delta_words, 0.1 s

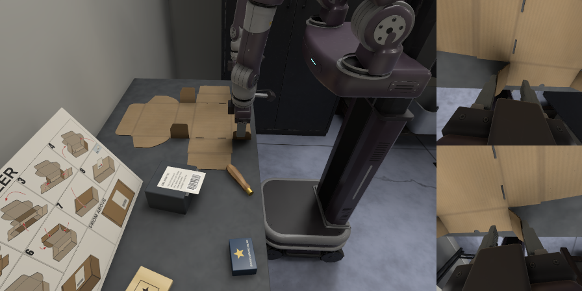R 84 538 980, 0 98 -22, 4 22 98, 50. L 77 538 712, 1 98 22, 3 -22 98, 50. Base. Camera 604, 0 66 75, 100 0 0

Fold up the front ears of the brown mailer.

R left 1 down 2 near 24 tipaway 0 close 1 L right 1 down 2 away 24 tipaway 0 close 1 B500500500
